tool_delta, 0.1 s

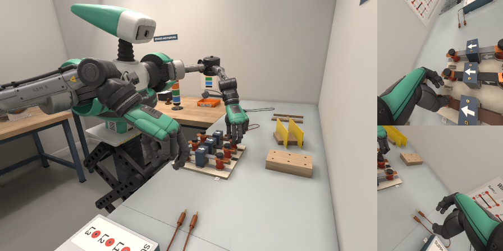R -64 226 382, -1 100 1, 99 1 -15, 32, tips 15 23 124, 24 71 125, 7 71 126, -10 40 66, -22 39 59. L 157 349 738, -1 100 5, -20 -5 98, 29, tips 21 -27 124, 24 -71 125, 7 -71 125, -10 -40 66, -22 -39 59. Base. Camera 1216, -2 36 93, 100 6 0

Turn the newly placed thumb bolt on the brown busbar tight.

R500500500500500500501t500499500i500500500m500500500r500500500l501500500 L487505500500500500506t496506501i500500500m500499500r500500500l501499500
